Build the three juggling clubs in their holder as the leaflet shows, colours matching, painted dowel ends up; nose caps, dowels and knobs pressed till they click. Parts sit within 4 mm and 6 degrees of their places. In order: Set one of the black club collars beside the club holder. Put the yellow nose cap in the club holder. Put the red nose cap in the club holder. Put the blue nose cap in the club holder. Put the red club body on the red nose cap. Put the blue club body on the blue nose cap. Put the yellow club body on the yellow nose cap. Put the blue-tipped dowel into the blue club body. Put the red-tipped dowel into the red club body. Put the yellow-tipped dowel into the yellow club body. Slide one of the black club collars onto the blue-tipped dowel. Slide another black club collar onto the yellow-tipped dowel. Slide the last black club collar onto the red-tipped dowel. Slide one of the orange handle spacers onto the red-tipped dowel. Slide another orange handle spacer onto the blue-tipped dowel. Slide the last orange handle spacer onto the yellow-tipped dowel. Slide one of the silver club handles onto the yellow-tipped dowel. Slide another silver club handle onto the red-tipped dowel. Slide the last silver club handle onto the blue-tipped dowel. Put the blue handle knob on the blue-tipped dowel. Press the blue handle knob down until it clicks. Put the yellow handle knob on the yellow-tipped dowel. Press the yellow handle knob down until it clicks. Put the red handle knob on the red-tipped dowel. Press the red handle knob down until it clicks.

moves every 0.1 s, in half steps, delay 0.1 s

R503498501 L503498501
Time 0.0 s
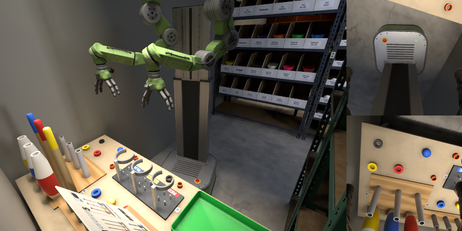C527 R389594517500600500591500459126t518426647i518574647m482574647r482426647e461545541 L474594455500600500409500541126t518574647i518426647m482426647r482574647e540547492

R489498496t500505500i500495500m500495500r500505500 L510498488500496500500
R471498490 L522498472500490500500
R457498485t500510500i500490500m500490500r500510500 L537500448500480500500
R453498485t500504501i500493502m500493502r500507502 L552500428500472500500
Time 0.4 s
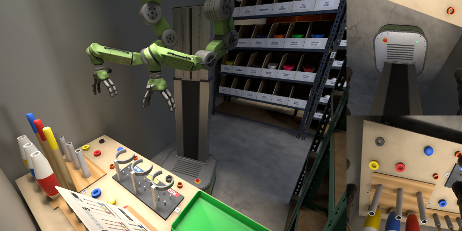C527 R383594515501600500591499459119t518432647i518567647m482567647r482433647e455545539 L479594449500600500406500534126t518574647i518426647m482426647r482574647e541547491

R461498488t500515503i500477504m500477504r500523504 L557500416500470500500
R476498492t500500499i500498499m500498499r500502499 L554498411498470501500
R487496495t500504499i500497498m500497498r500503498 L559498416497470499500
R489496496t500504498i500499497m500499497r500501497 L572500425499470498500
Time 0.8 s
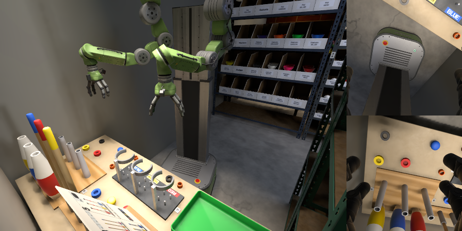C527 R376594512501600500591499459102t518439647i518557648m482557648r482443648e448544537 L490594430500600500401500512126t518574647i518426647m482426647r482574647e542546486

R492498497t500509499i500493498m500493498r500507498 L585500438499470498500
Rt500510499i500490499m500490499r500510499 L591498449497470499500
Rt500510500i500489500m500489500r500511500 L596498460497470499500
Rt500508500i500487500m500487500r500513500 L603500470500470500500
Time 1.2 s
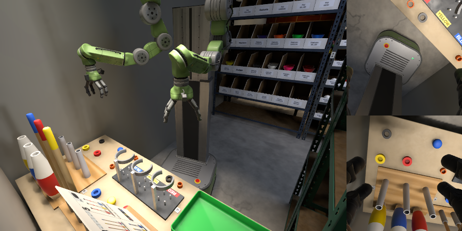C527 R375594512500600500591500459076t518453647i518545647m482545647r482455647e447544536 L512594417499600500401499486126t518574647i518426647m482426647r482574647e547547484

Rt500506500i500488500m500488500r500512500 L604500471500468500500
Rt500505500i500489500m500489500r500511500 L601500470499468498500
Rt500506500i500495500m500495500r500505500 L601500470499468498500
Rt500509500i500496500m500496500r500504500 L603500474501468497500
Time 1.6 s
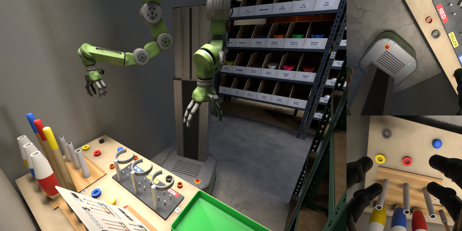C527 R375594512500600500591500459059t518459647i518534647m482534647r482466647e447544536 L532594411499600500406499465126t518574647i518426647m482426647r482574647e552547484

Rt500505500i500492499m500492499r500508499 L604500480501468497500
R501498502t500517497i500473493m500473493r500527493 L605498487499468498500
Rt500503500i500501500m500501500r500499500 L606498495499468498500
L607498501499468498500
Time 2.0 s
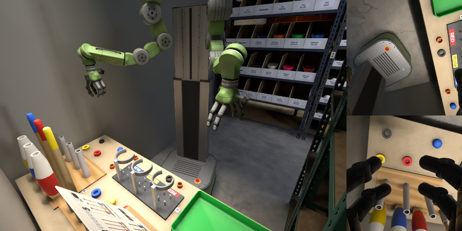C527 R375594512500600500591500459030t518472645i518518644m482518644r482482644e447544536 L555594408499600501418499443126t518574647i518426647m482426647r482574647e557547483

Ri500514503m500514503r500486503 L608500498499470498500
L606500493499470498500
L604500498501470497500
L604500512501470497500
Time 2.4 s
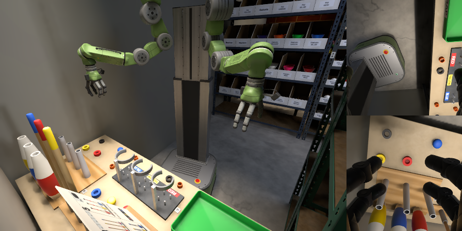C527 R375594512500600500591500459049t518467647i518532646m482532646r482468646e447544536 L578594407499600500433500426126t518574647i518426647m482426647r482574647e562546480

L601498529499470498500
L594498543499470498500
L590498556501470497500
L584498563501470497500
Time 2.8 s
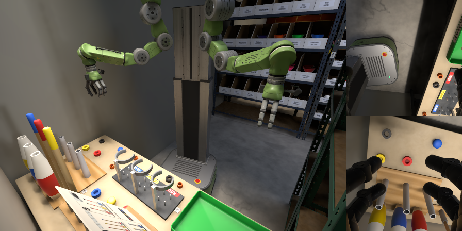C527 R375594512500600500591500459049t518467647i518532646m482532646r482468646e447544536 L599594415499600500452500412126t518574647i518426647m482426647r482574647e566547483

L582500567501468497500
L583500564502468499500
L584500563502468499500
L583500569501468497500
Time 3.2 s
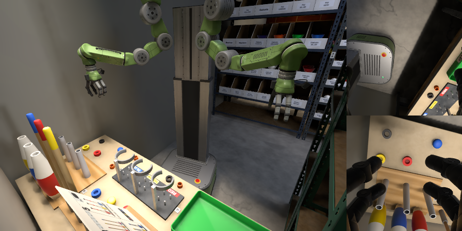C527 R375594512500600500591500459049t518467647i518532646m482532646r482468646e447544536 L619594431499600500478500403126t518574647i518426647m482426647r482574647e569547487

L569500564501472497500
L550500551500480500500
L529500532500488500500
hold
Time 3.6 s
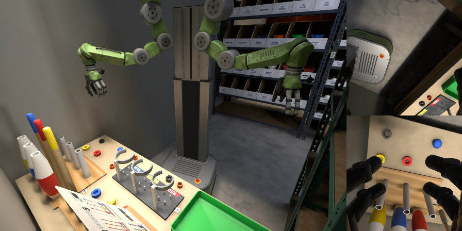C527 R375594512500600500591500459049t518467647i518532646m482532646r482468646e447544536 L628594440499600499490499400126t518574647i518426647m482426647r482574647e572547489

L501498502
hold
hold
B503497506
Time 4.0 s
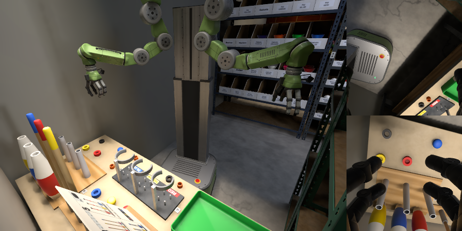C527 R375594512500600500591500459049t518467647i518532646m482532646r482468646e447544536 L628594440500600500491500400126t518574647i518426647m482426647r482574647e572547489

B510491520
B517486532
B518485533
B512490521
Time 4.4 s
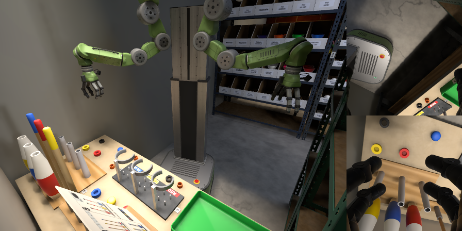C527 R371594498500600500594500466049t518467647i518532646m482532646r482468646e440544527 L630594446499600500498500400126t518574647i518426647m482426647r482574647e569547490

hold
hold
hold
hold
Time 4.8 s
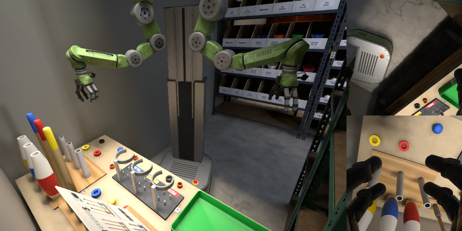C527 R370594495500600500594500467049t518467647i518532646m482532646r482468646e440544526 L629594446500600500500500400126t518574647i518426647m482426647r482574647e568547490

hold
hold
hold
L496498500
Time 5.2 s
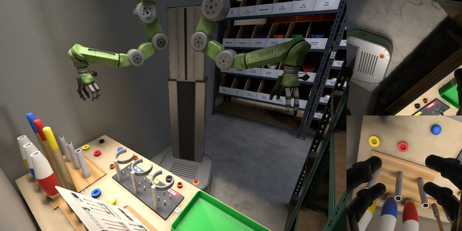C527 R370594495500600500594500467049t518467647i518532646m482532646r482468646e439544526 L629594446500600500500500400126t518574647i518426647m482426647r482574647e568547490

hold
hold
hold
R501498497500504500500
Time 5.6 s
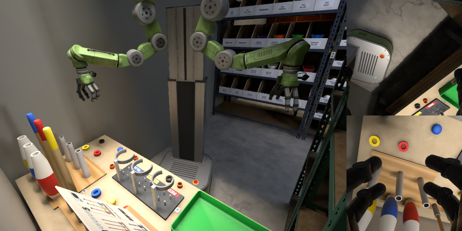C527 R370594495500600500594500467049t518467647i518532646m482532646r482468646e439544526 L629594446500600500500500400126t518574647i518426647m482426647r482574647e568547490

R496498491499508503500
R492496484499514503500
R493496477499520503500
R493492472498526505500
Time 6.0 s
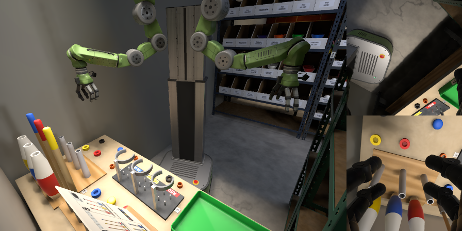C527 R369593491498600500590501457049t518467647i518532646m482532646r482468646e438543524 L629594446500600500500500400126t518574647i518426647m482426647r482574647e568547490

R492490466496530506500e492500488
R493488459496536506500e488500484
R491488451495540507500e489498481
R491484444493546508500e488496479 Le500498500
